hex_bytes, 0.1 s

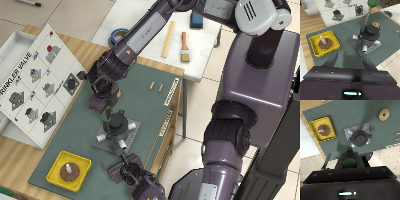R -135 1171 781, 3 100 -2, 49 0 87, 29. L -108 1304 662, -44 65 62, 82 0 58, 76. Base. Camera 1434, 1 81 58, 100 -1 0

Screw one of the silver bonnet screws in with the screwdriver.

8007FF8007F27FB622FF2800800800800800800502800800800
